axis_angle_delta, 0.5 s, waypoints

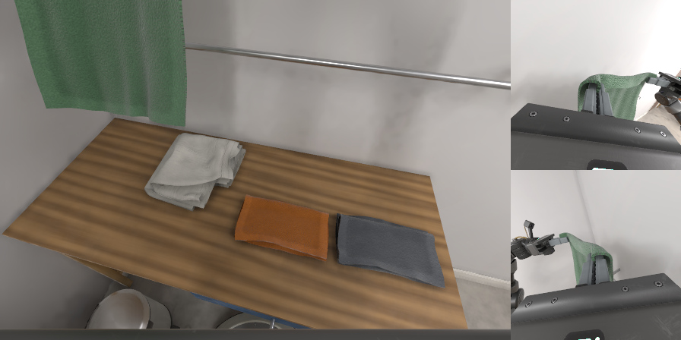R 522 108 1642, 70 72 -2, 72 -70 -3, 3. L 573 330 1642, 64 -76 -2, -76 -65 2, 3. Base. Head 0 52. Camera 125 0 1511, 61 0 -79, 0 -100 0

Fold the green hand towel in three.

right position: 0.0 0.0 0.3; rotation: 0.31 0.16 0.94 0.1; gripper: 0.3
left position: 0.0 0.0 0.3; rotation: -0.49 -0.12 0.86 0.2; gripper: 0.1
base: 0.0 0.0 0.0
